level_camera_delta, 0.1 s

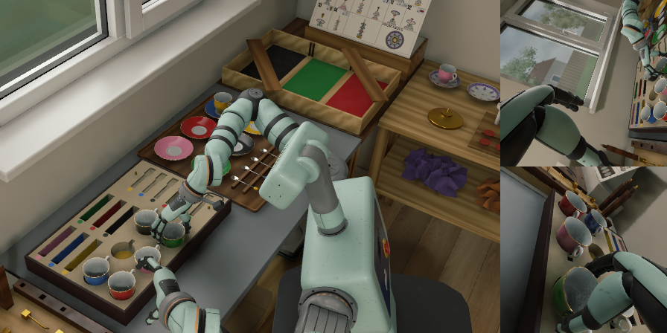R -116 1191 1141, 0 100 0, -91 0 -42, 65, tips 12 1 105, 20 79 106, 5 78 106. L -123 930 741, -54 77 34, 18 50 -84, 81, tips 13 10 103, 18 -89 104, 3 -90 105. Camera 1259, 4 64 77, 100 -7 0

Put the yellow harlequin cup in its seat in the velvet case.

R500500500500500500508t500496500i500503500m500504500 L500500500t500500500i500500500m500500500
